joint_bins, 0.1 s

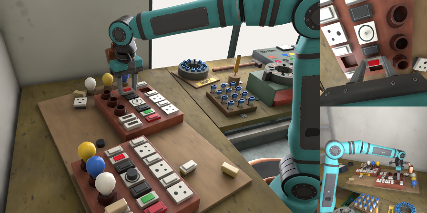R joints 32 9 98 0 73 40, 639 -362 76, 0 0 -100, 95 31 0, 47. Base. Camera 747 477 568, -23 -80 -56, -97 25 3

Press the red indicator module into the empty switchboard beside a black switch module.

128 129 129 128 126 128 83 128 128 128
